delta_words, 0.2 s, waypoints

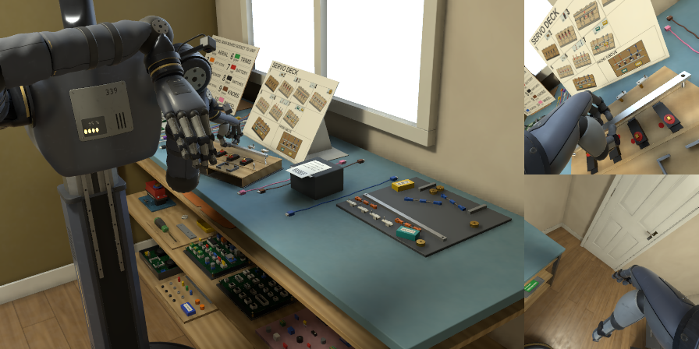R -141 376 998, 0 100 0, 52 0 -85, 96, tips 15 -12 123, 21 106 124, 4 106 125, -13 107 122, -28 104 102. L -135 679 1816, 0 100 0, -67 0 -74, 2, tips 18 -35 106, 18 -58 108, 6 -45 65, -10 -42 57, -22 -41 52. Base. Camera 1544, -2 40 92, 100 5 0

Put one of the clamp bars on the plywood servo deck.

R right 0 L down 1 tipaway 0 close 2t500497498i501504498m500500500r500500500l501501501 B500500500
